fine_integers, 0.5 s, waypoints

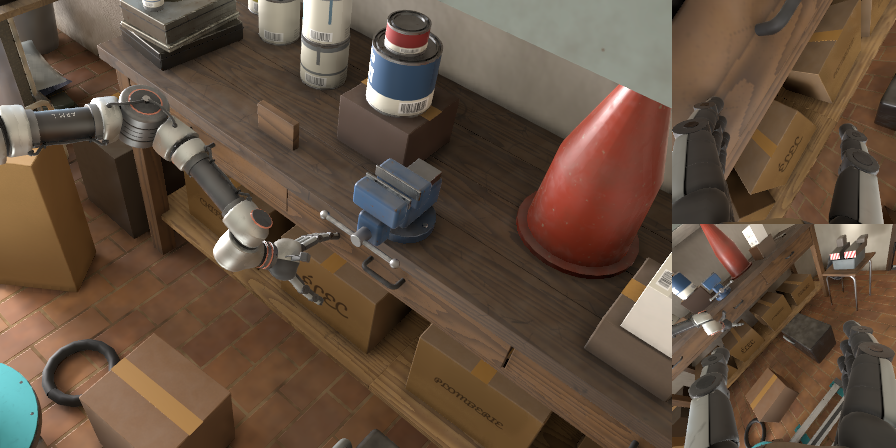R 609 -55 253, 43 82 -37, 72 -56 -41, 126, tips 0 -75 145, 23 74 147, 0 74 147, -23 74 147. L 531 781 -6, 41 74 -54, 45 -68 -58, 126, tips 0 76 145, 23 -75 146, 0 -75 146, -23 -74 147. Camera 1127 57 1138, -42 54 -73, 74 67 7
60878,-5536,25258,-19975,-6550,-10221,12610,0,-7529,14510,2303,7362,14675,0,7362,14675,-2303,7362,14675,53064,78050,-556,-22156,-3380,-7444,12610,0,7583,14483,2303,-7469,14629,0,-7475,14646,-2303,-7446,14683

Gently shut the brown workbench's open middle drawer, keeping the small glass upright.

60874,-5448,25261,-19985,-6558,-10218,12610,0,-7528,14510,2303,7360,14675,0,7360,14675,-2303,7360,14675,52993,79301,-578,-22279,-3331,-7487,12610,0,7576,14485,2303,-7843,14429,0,-7680,14551,-2303,-7549,14582
